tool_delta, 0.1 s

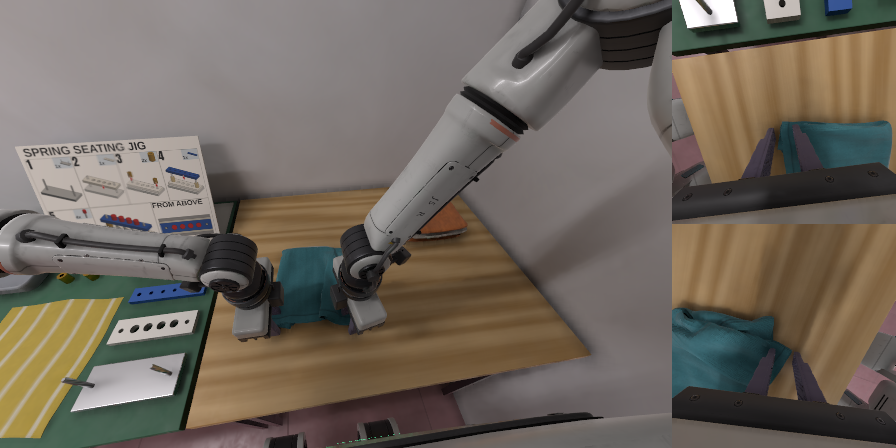R 32 508 196, -3 100 2, 34 3 -94, 32. L -137 505 191, 1 100 8, -13 -8 99, 33. Base. Head -7 46. Camera 1283, 0 72 70, 100 0 0

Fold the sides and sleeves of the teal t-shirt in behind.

R501501501500500500497 L500499502501500500496 B500500500
